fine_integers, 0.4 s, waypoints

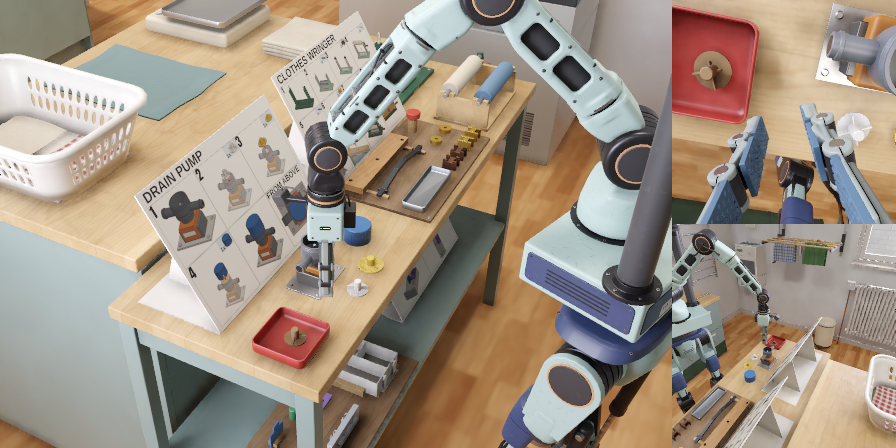R 376 357 92, 0 0 -100, 71 -71 0, 34. Camera -443 1108 1051, 58 -55 -60, -69 -73 0
37630,35671,9200,29033,11994,61,3365

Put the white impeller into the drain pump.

38402,27180,8335,29692,10173,-96,3365
